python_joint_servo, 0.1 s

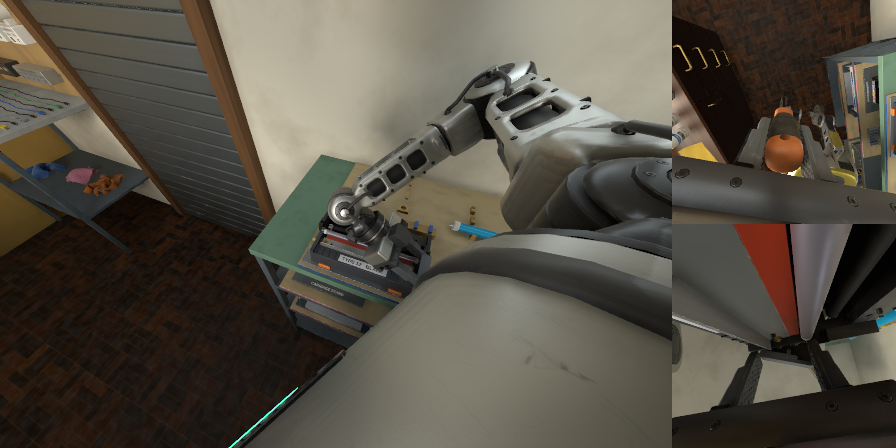R joints 83 56 -124 119 -80 103 -145, 170 -320 79, -73 -40 -56, 50 -87 -2, 54. L joints 122 61 -88 116 -62 110 -120, 335 250 370, 0 0 -100, 0 -100 0, 33. Torso joints 475. Base. Head -38 51. Camera 100 -45 502, 50 -38 -78, -61 -79 0
right.servo_j([1.442, 0.973, -2.161, 2.070, -1.404, 1.800, -2.536])
right.gripper.move(0.054)
left.servo_j([2.123, 1.064, -1.532, 2.022, -1.079, 1.912, -2.088])
left.gripper.move(0.033)
torso.move(0.475)
base.move(0.000, 0.000, 0.000)
head.move(-0.656, 0.894)

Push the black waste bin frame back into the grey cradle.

right.servo_j([1.450, 0.978, -2.158, 2.083, -1.402, 1.808, -2.522])
right.gripper.move(0.045)
left.servo_j([2.125, 1.063, -1.531, 2.020, -1.078, 1.915, -2.087])
left.gripper.move(0.000)
